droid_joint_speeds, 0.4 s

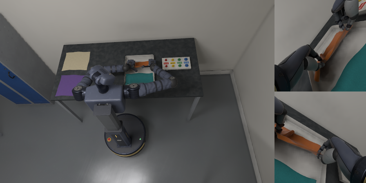R joints 62 74 -89 106 26 -27 74, 555 -347 61, 23 16 -96, 97 -1 23, 0, tips 15 41 123, 17 54 123, 6 45 63, -11 43 56, -22 42 51. L joints 65 -3 -92 79 16 -68 71, 554 -174 61, 25 0 -97, -89 40 -23, 0, tips 16 -38 125, 16 -53 126, 6 -45 63, -10 -43 56, -22 -42 51. Torso joints 751. Base. Camera -626 -380 1734, 46 9 -88, 1 -100 -9

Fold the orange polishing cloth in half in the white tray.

[-0.16, 0.04, 0.05, 0.03, -0.23, 0.05, 0.18, 1.00, 0.000, 0.000, 0.000, 0.000, 0.000, 0.000, 0.000, 0.000, 0.000, 0.000, 0.000, 0.000, 0.000, 0.000, 0.000, -0.08, -0.04, -0.03, -0.02, -0.10, -0.08, 0.10, 1.00, 0.000, 0.000, 0.000, 0.000, 0.000, 0.000, 0.000, 0.000, 0.000, 0.000, 0.000, 0.000, 0.000, 0.000, 0.000, 0.000, 0.000, 0.000, 0.000]
